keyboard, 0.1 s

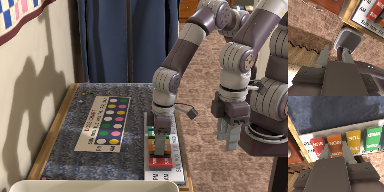R 48 623 952, -7 100 0, 1 0 100, 36. L 214 503 800, -1 100 0, -25 0 97, 40. Base. Camera 1466, 0 43 90, 100 0 0

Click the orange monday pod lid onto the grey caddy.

R> f2 x10
